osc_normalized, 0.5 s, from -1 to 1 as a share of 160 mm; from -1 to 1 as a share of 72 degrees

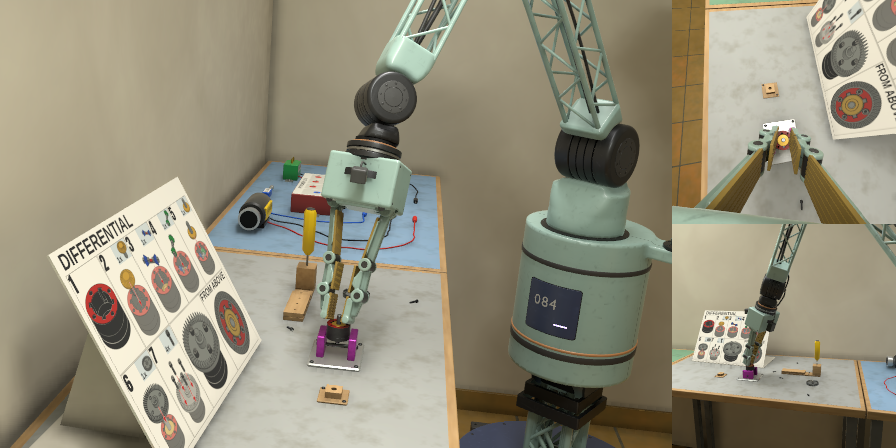R 856 -32 87, 36 12 -92, 31 -95 0, 22. Base. Camera 1839 758 584, -74 -61 -28, -65 76 7

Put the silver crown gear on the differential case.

[-0.262, -0.173, 0.137, -0.011, 0.020, 0.053, 0.23, 0.000, 0.000, 0.000]
